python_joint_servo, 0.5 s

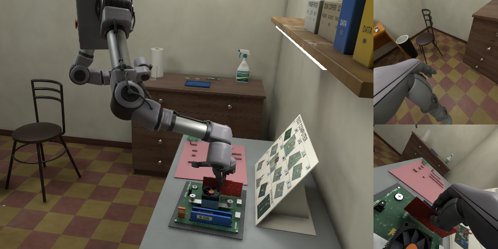R joints -7 47 75 100 -62 -95, 372 -468 76, 18 12 -98, 46 87 19, 11, tips 14 37 123, 22 63 126, 5 63 127, -12 43 56, -28 40 50. L joints -29 -2 123 -27 -100 139, 219 359 139, 39 3 -92, 69 -67 27, 96, tips 15 12 123, 26 -105 124, 5 -106 125, -16 -106 122, -40 -102 103. Torso joints 618. Base. Camera -68 -1407 713, 28 88 -38, 96 -29 4
right.servo_j([-0.118, 0.817, 1.316, 1.743, -1.079, -1.659])
right.gripper.move(0.011)
right.move_thumb(0.014, 0.037, 0.123)
right.move_index(0.022, 0.063, 0.126)
right.move_middle(0.005, 0.063, 0.127)
right.move_ring(-0.012, 0.043, 0.056)
right.move_little(-0.028, 0.040, 0.050)
left.servo_j([-0.507, -0.032, 2.150, -0.473, -1.738, 2.434])
left.gripper.move(0.096)
left.move_thumb(0.015, 0.012, 0.123)
left.move_index(0.026, -0.105, 0.124)
left.move_middle(0.005, -0.106, 0.125)
left.move_ring(-0.016, -0.106, 0.122)
left.move_little(-0.040, -0.102, 0.103)
torso.move(0.618)
base.move(0.000, 0.000, 0.000)

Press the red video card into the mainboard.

right.servo_j([-0.143, 0.854, 1.365, 1.767, -1.064, -1.625])
right.gripper.move(0.035)
right.move_thumb(0.015, 0.022, 0.124)
right.move_index(0.023, 0.072, 0.125)
right.move_middle(0.005, 0.072, 0.125)
right.move_ring(-0.012, 0.040, 0.064)
right.move_little(-0.028, 0.039, 0.055)
left.servo_j([-0.507, -0.034, 2.148, -0.474, -1.736, 2.434])
